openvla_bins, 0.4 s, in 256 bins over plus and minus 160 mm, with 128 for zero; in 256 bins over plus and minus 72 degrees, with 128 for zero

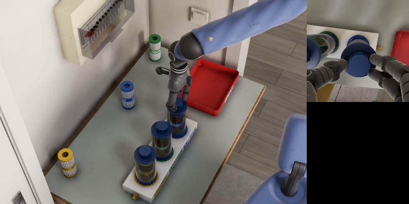R 91 -3 1793, 1 63 78, 43 -71 56, 40, tips 0 -31 176, 15 31 178, -15 31 178. Camera 2472, -1 -63 -77

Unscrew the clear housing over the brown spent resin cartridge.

126 127 128 129 174 186 77 128 127 128 128 128 128 128 129 128
